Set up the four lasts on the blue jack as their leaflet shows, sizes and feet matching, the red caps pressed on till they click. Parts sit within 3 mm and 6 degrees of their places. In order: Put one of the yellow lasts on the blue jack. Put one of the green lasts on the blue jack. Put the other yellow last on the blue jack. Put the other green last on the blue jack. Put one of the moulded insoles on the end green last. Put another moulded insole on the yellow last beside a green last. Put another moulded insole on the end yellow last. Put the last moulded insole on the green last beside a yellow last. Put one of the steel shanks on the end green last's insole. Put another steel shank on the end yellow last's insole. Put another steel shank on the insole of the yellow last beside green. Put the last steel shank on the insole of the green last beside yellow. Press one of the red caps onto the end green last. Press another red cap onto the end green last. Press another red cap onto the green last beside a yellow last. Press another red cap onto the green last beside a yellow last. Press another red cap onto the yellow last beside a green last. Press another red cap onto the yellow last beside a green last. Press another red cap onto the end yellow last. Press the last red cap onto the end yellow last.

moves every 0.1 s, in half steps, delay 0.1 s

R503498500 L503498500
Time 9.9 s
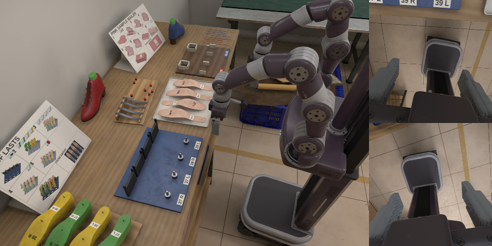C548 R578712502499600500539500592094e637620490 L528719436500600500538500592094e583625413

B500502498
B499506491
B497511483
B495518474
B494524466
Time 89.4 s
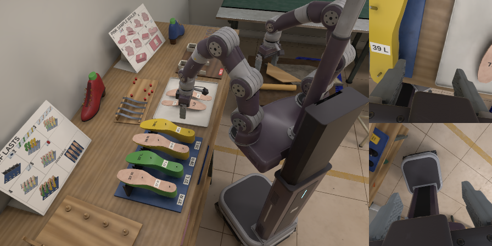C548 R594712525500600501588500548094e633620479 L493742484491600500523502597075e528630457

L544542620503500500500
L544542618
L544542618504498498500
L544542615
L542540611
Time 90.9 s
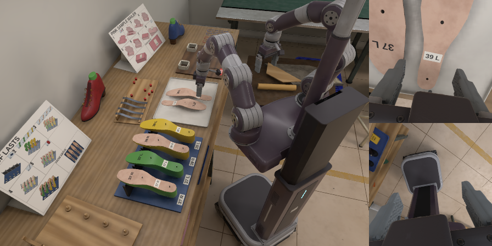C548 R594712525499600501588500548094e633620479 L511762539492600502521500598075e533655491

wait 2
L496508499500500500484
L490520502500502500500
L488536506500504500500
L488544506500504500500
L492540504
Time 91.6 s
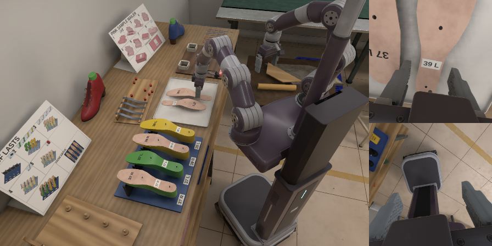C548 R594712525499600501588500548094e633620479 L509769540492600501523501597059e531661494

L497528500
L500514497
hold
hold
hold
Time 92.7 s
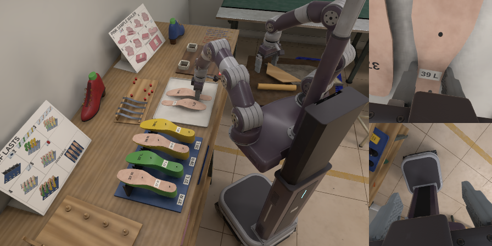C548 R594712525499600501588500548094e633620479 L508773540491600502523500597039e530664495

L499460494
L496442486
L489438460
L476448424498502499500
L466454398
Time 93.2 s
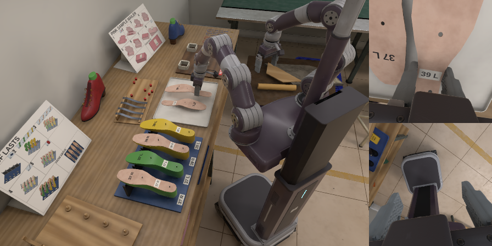C548 R594712526499600500588500548094e633620479 L507761535491600503524500597039e530651487

L462456387
L462456385497500500500
L463456383497502500500
L465454384
Re500502500 L463454383e495450427
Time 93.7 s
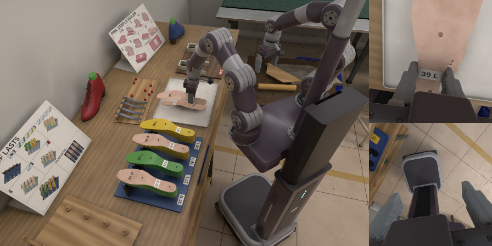C548 R594712525499600500588500548094e633620479 L497749505492600503525499597039e527635466

L463458383
L462462382497502500500
L462472382
L463484383
L467496394496500502500
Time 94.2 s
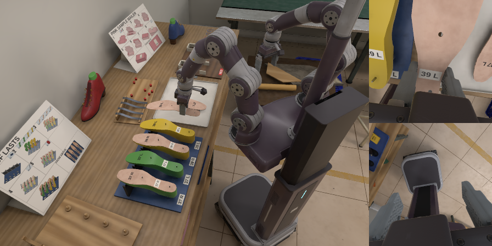C548 R594712525499600500588500548094e633620479 L487740474492600503526499596039e527626447

L472504411496502502500
L480510435
L489518463
L495518483
L499508494
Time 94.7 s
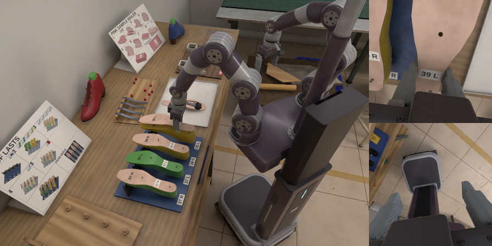C548 R594712525499600501588500548094e633620479 L482743456492600502527500596039e523627441

hold
hold
hold
hold
L500504500
L502510501500498500500
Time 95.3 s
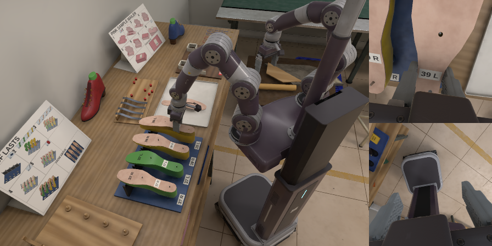C548 R594712525499600501588500548094e633620479 L482744456492600501527501596039e522628441

L502510501
L502506501
L503506500
L503508500
L501508498
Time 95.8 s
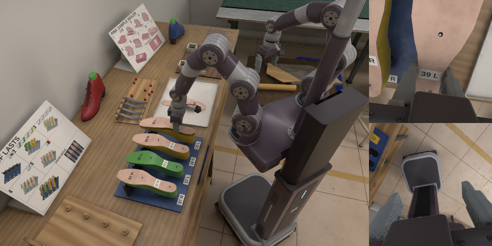C548 R594712525499600501588500548094e633620479 L482746456492600501527501596039e520629442

L501508498
L503506500
hold
hold
L503504500498500499536
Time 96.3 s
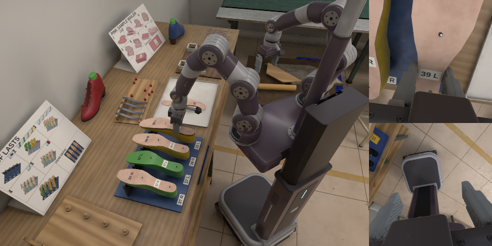C548 R594712525499600501588500548094e633620479 L482747456491600502526500596039e520629443

hold
L500502500
hold
L501496498
L501484498
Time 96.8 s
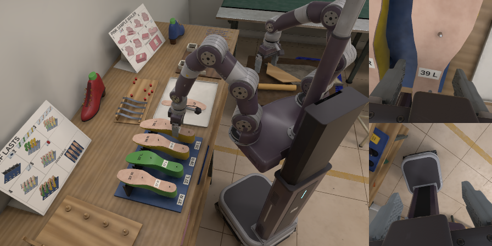C548 R593712525499600501588500548094e633620479 L482748456492600501526501596075e519630443

L502470501500502500500
L502454507498510499500
L500444516498520499500
L497454529500534497500
L496470540498548496500
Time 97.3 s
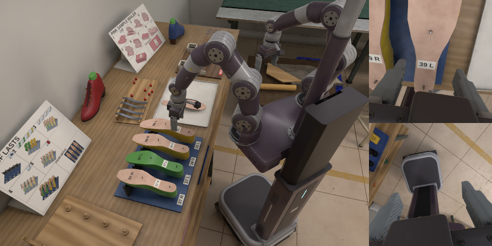C548 R594712525499600501588500548094e633620479 L481737460493600502540501592075e526625441

L495482545497556495500
L494488546497558495500
L494496546498558496500
L494500546498558496500
L495506545497558497500
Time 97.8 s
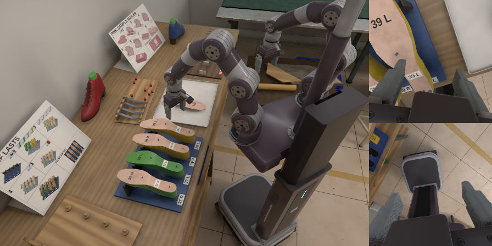C548 R593712525499600501588500548094e633620479 L479734472498600501582501558075e523627447

L495512545496556499500
L495518545497556500500
L494520546497558500500
L493522543496558502500
L493522543496556502500
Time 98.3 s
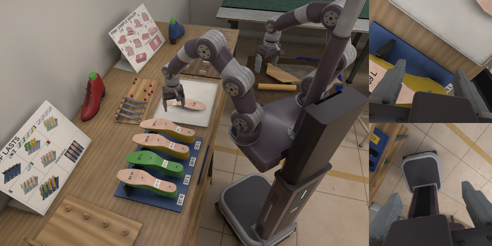C548 R593712525499600501588500548094e633620479 L477739483499600498599502513075e519632454

L495520545497556500500
L494520546497558500500
L492522545496558502500
L492522545496556502500
L492520545497556503500
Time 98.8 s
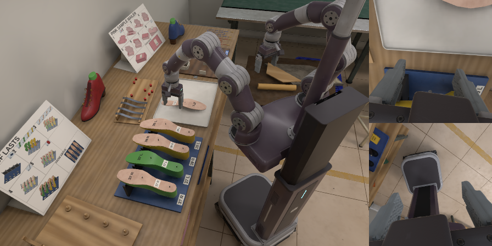C548 R593712525499600501588500548094e633620479 L474746497496600494589501455075e514641466

L492520545497558503500
L492522545499558504500
L492522545499556504500
L492520545498556506500
L491520547498556506500
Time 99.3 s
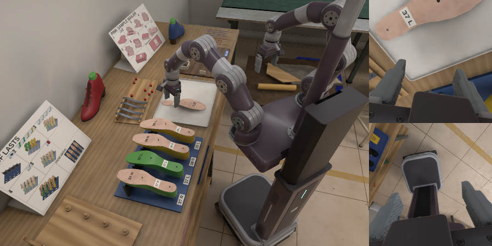C548 R593712525499600501588500548094e633620479 L472752508491599495558501418075e513647473

L492522548501558506500
L492522548501558506500
L492520545501556506500
L493518543499552504500
L493516538499546504500
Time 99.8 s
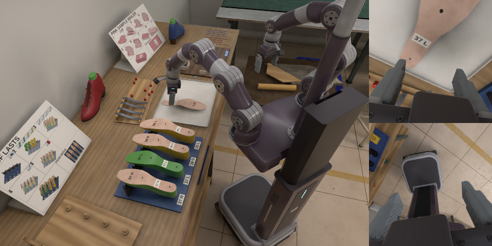C548 R594712525499600501588500548094e633620479 L469759522485599500503500400075e512657481

L495514532502538504500
L497508523502526504500
L499504514500516503500
L501502506500508500500
L501500498
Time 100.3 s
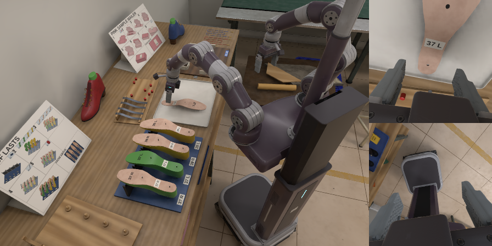C548 R594712525499600501588500548094e633620479 L468761528483599503480500402075e512660484

hold
L501498498502500501500
L501498498
hold
L501498498500500500484
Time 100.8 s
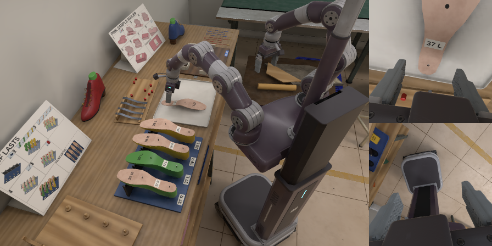C548 R594712525499600501588500548094e633620479 L468761528483598504480500402075e512660484

L510506498500502500500
L518518494500504500500
L523534493500506500500
L523544493500506500500
L518542494500504500500
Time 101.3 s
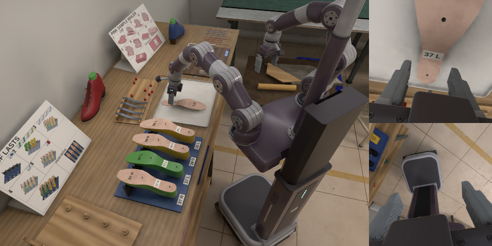C548 R594712525499600501588500548094e633620479 L471767527483598504477500403059e512661485

L508530496
L503514500
L501504498
hold
hold
L501498498500500500460
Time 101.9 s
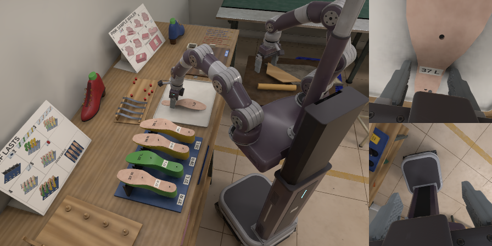C548 R594712525499600501588500548094e633620479 L473773526483598504476500403059e512665486

L501498498500500500460
L501498498500500500460
L501498498500500500490
L501494498500500500490
L503482500500500500490
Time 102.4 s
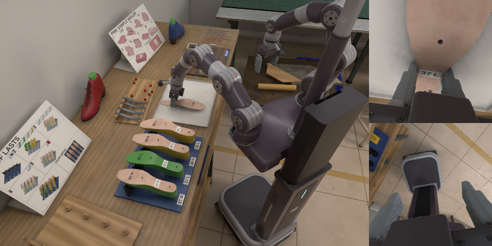C548 R594712525499600501588500548094e633620479 L473773526483599504476500403039e512665486

L501468498
L502448488500494500500
L500432477500484500500
L498428455500468500500
L497434431498452499500
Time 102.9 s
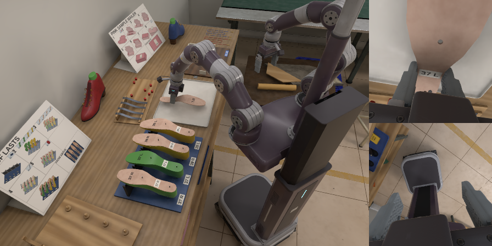C548 R593712525499600500588500548094e633620479 L473763525483598504481500402039e514657483

L496436419498442499500
L495436417498440499500
L497436415497440500500
L498436416497440500500
L498438416498440499500
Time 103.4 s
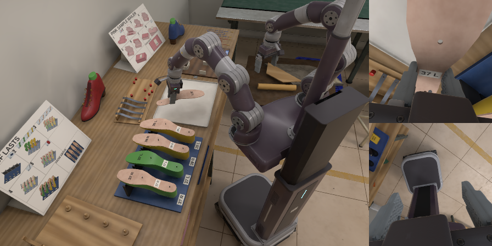C548 R593712525499600500588500548094e633620479 L472744502483598495536501407039e518639467

L497444415498438499500
L497456415498438499500
L498470416497440500500
L500484418497440500500
L500492418498440499500
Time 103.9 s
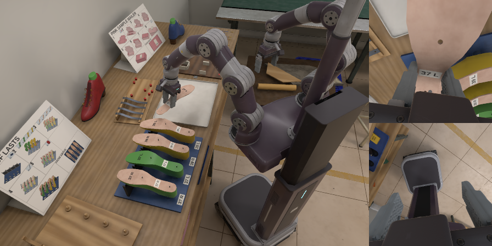C548 R593712525499600500588500548094e633620479 L471733483488599488576501435039e520632457

L498496416498440499500
L498498416498440499500
L498500419499440502500
L500500420499440502500
L498500419498438499500
